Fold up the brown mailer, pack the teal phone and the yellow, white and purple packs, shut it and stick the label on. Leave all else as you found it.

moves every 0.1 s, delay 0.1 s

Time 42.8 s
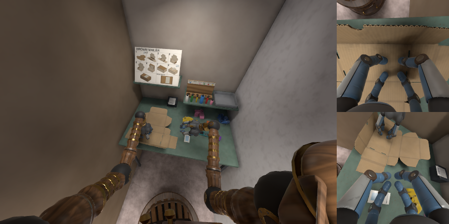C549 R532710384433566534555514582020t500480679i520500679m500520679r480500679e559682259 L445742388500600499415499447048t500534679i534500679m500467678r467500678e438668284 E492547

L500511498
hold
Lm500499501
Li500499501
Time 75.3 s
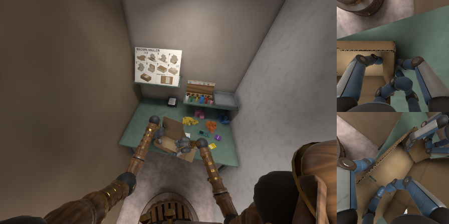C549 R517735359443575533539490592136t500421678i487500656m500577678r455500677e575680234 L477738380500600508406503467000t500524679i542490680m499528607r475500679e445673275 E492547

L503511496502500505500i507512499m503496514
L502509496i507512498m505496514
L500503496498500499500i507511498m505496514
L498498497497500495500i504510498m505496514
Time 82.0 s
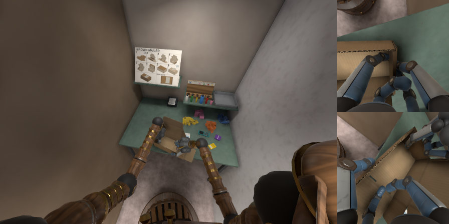C549 R517735360442575533538490592136t500421678i487500656m500577678r455499677e574680234 L476738381493599512405497468000t500515681i536509686m499527608r487503679e446673275 E492547

L499500496497500495500i495504499m504495514
L499496496497500495500m503495514
L499494497498500495500
L500495498498500496500i496503499m498499500
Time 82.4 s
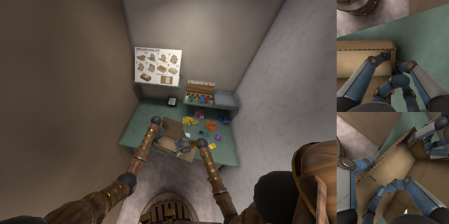C549 R517735359443575532538490592136t500421678i487500656m500577678r455499677e575680233 L476737380498600509405501468000t500515681i533512686m501526614r487503680e445673275 E492547

L500496498498500496500i495504499m496500495
Li495505499m495501491
Lm497502492
L501501499501500503500m500502495
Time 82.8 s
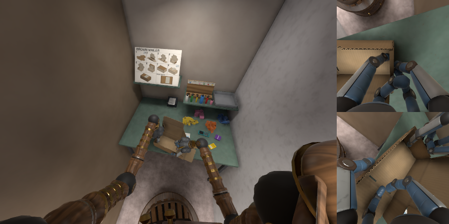C549 R517735359442575533538490592136t500421678i487500656m500577678r455499677e575680233 L476735380503600507406505468000t500515681i532513686m498525612r487503680e444673275 E492547

L501504499502500505500m503502500
L500505498502501505500
L500505498502501505500
L500505499
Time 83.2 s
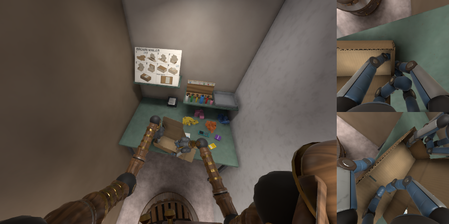C549 R517735359442575532538490592136t500421678i487500656m500577678r455499677e575680233 L476736380498600509405501468000t500515681i532512687m499528609r487503680e445673274 E492547

hold
Lm500498505
Lm500496509
L499504499m500495510
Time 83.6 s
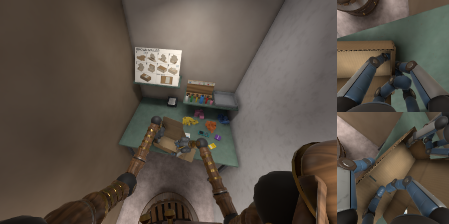C549 R516735359442575532538490592136t500421678i487500656m500577678r455499677e574680234 L476737380496599510405500468000t500514681i533512687m500527610r487503680e445673275 E492547

L500508498m500495509
L500514498
L500517498501500502500
L500519498
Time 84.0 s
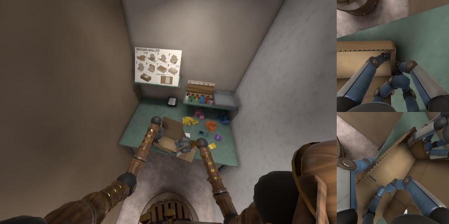C549 R516735360442575533538490592136t500421678i487500656m500577678r455500677e574680234 L476737381496599510405500468000t500514681i533512687m500526611r487503680e445673275 E492547

L499520497500501502500
L498519497m500499508
L499519496500500501500m500498510
L499519496500500502500m501496513
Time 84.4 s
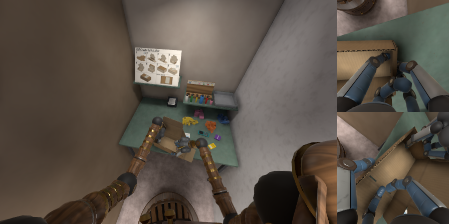C549 R516735360442575533538490592136t500422678i487500656m500577678r455500677e574681235 L476739381494599511405498468000t500515681i533513687m500527605r487504680e445673276 E492547

hold
L499518496501501500500m502496514
L498518496501501499500
L498517496500500499500
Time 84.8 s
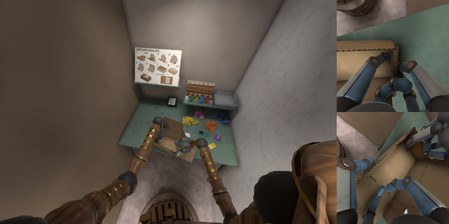C549 R516735360442575533538490592136t500421678i487500656m500577678r455500677e574681235 L476739381493599511405496468000t500516681i533513687m500527604r487504680e446673277 E492547

L497513496500500499500
L497507496500501498500m500498510
L497502496m500496513
L498498496m499496514
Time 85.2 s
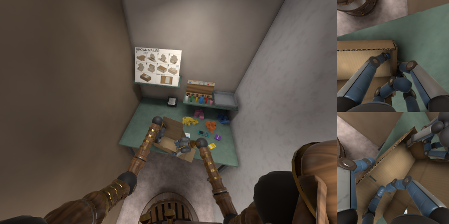C549 R516735359442575532538490592136t500421678i487500656m500577678r455499677e574680234 L476738381495599510405498468000t500516681i533513687m500527605r487504680e445673276 E492547

L498498497
Li494505498m499495514
Lm500496513r503500498
hold
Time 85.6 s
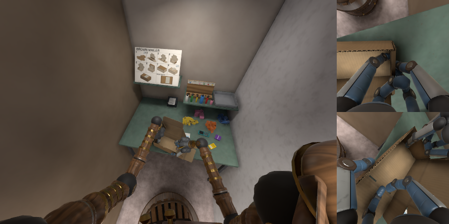C549 R517735359442575533538490592136t500421678i487500656m500577678r455499677e575680233 L476737380496599510405499468000t500515681i534512687m500526611r487502680e445673274 E492547

L500502498
R498504498 L500502498
R497498499500499500500 L499498499499500499500
R496491499499499498500 L498494499498500497500
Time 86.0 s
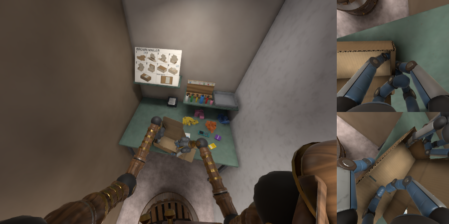C549 R517735359443575532538490592136t500421678i487500656m500577678r454499677e575680233 L476737380496599511405500468000t500514681i534512688m500526614r487503679e445673274 E492547

R496482500498500497500t500499501m502501501r492502502 L497490500497500496500m500501497
R493477502498499495500t500498501m506502501r488504503 L494488499497499495500m501502492
R483485507499493496500t500498501m509502501r486506503 L480492497498494497500m501503489
R474496512500489499500t500501500m509499500r486505502 L469498496499490500500m501503490
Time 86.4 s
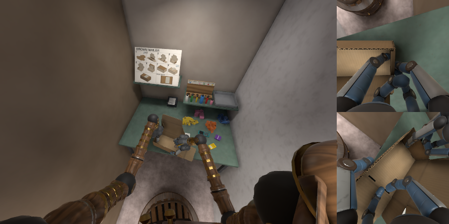C549 R514728359446579529536491593142t500418679i487500656m500580679r447501679e572681236 L473733379503600507406505466000t500514681i534512687m500526612r487502679e444673274 E492547

R482510509501492502500t500503500m506495500r489502501 L478506497500493503500m501502495
R496519502502497504500t500506499m501491499r495498500 L494511498502498505500m500500502
R503521497502499505500 L503510498502500506500
R503517497502499504500 L504508498501500506500m499497509
